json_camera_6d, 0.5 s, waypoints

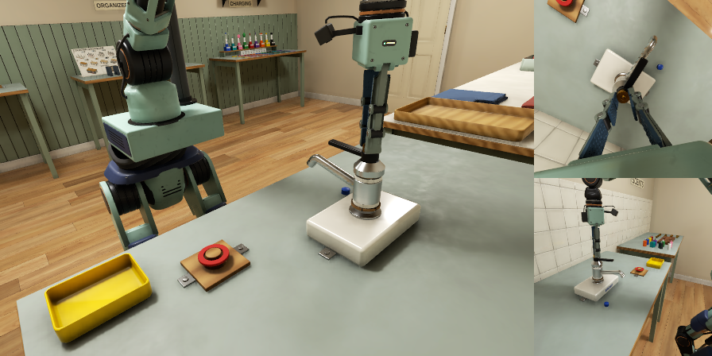R 178 -69 534, 6 89 44, 4 -45 89, 24. Base. Camera 374, -6 -90 -44
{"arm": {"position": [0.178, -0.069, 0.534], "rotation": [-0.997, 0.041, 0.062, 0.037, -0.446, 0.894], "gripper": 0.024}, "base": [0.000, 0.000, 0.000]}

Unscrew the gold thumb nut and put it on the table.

{"arm": {"position": [0.177, -0.068, 0.532], "rotation": [-0.490, 0.410, -0.769, -0.870, -0.167, 0.465], "gripper": 0.015}, "base": [0.000, 0.000, 0.000]}
